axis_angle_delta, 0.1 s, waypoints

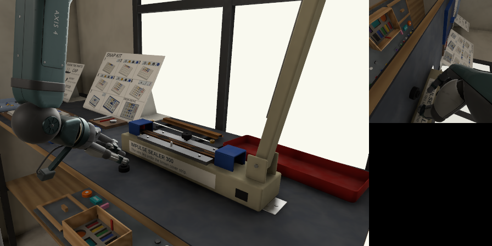R 160 -436 39, -37 -72 -58, 89 -45 0, 18, tips 15 23 124, 15 70 125, 6 43 73. Base. Camera -354 -82 310, 63 -72 -28, -74 -67 3

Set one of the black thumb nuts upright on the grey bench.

position: 0.1 0.1 -0.2; rotation: 0.24 -0.87 -0.44 0.2; gripper: 2.3; thumb: 0.0 -0.3 0.0; index: 0.0 0.3 0.0; middle: 0.0 0.0 0.1
base: 0.0 0.0 0.0
